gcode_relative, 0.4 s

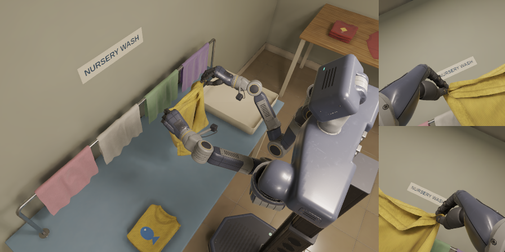R 575 -175 1342, 77 30 -56, 59 2 81, 0, tips 14 36 125, 23 47 125, 6 49 126, -10 43 56, -22 42 51. L 572 87 1341, 77 -31 -56, -59 1 -81, 0, tips 16 -41 125, 24 -48 125, 8 -51 127, -10 -43 56, -22 -42 51. Base. Camera 89 646 2218, 34 -51 -79, -81 -59 3

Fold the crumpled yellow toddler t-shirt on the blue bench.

G4 P0
